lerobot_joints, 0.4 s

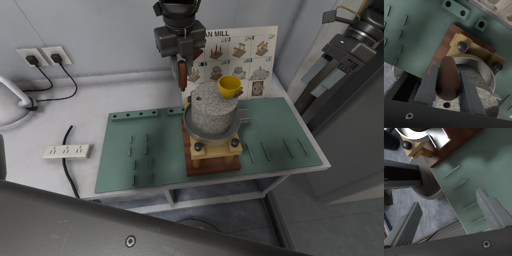R joints 123 27 -131 81 -58 60 62, 549 -224 1060, -29 38 -88, 95 0 -31, 79. L joints 127 15 -115 100 -69 32 28, 517 128 1069, 1 0 -100, 57 -82 0, 28. Torso joints 698. Base. Head 12 55. Camera 121 15 1383, 56 12 -82, 21 -98 0
{"right_j1.pos": 123.3, "right_j2.pos": 26.6, "right_j3.pos": -131.4, "right_j4.pos": 81.1, "right_j5.pos": -58.4, "right_j6.pos": 60.1, "right_j7.pos": 61.8, "right_grip.pos": 72, "left_j1.pos": 126.8, "left_j2.pos": 14.7, "left_j3.pos": -115.4, "left_j4.pos": 99.7, "left_j5.pos": -69.1, "left_j6.pos": 31.9, "left_j7.pos": 27.8, "left_grip.pos": 26, "t1.pos": 698.3, "forward.pos": 0.0, "left.pos": 0.0, "turn_left.pos": 0.0, "pan.pos": 12.1, "tilt.pos": 55.0}

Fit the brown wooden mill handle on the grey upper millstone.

{"right_j1.pos": 123.5, "right_j2.pos": 26.6, "right_j3.pos": -131.4, "right_j4.pos": 81.1, "right_j5.pos": -58.4, "right_j6.pos": 60.2, "right_j7.pos": 61.8, "right_grip.pos": 72, "left_j1.pos": 136.2, "left_j2.pos": 10.0, "left_j3.pos": -112.4, "left_j4.pos": 101.1, "left_j5.pos": -67.7, "left_j6.pos": 41.8, "left_j7.pos": 35.1, "left_grip.pos": 0, "t1.pos": 697.1, "forward.pos": 0.0, "left.pos": 0.0, "turn_left.pos": 0.0, "pan.pos": 12.1, "tilt.pos": 55.0}
